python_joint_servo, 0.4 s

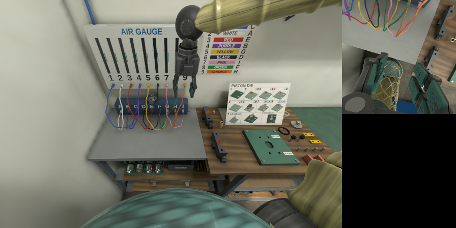R joints 152 41 47 123 -51 -73 70, 552 -156 1269, 2 0 -100, -18 -98 -1, 53. Torso joints 712. Base. Camera 129 -17 1564, 70 -14 -70, -19 -98 0
arm.servo_j([2.656, 0.712, 0.822, 2.153, -0.888, -1.277, 1.214])
arm.gripper.move(0.053)
torso.move(0.712)
base.move(0.000, 0.000, 0.000)

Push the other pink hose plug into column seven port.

arm.servo_j([2.664, 0.716, 0.824, 2.158, -0.875, -1.287, 1.215])
base.move(0.000, 0.000, -0.001)
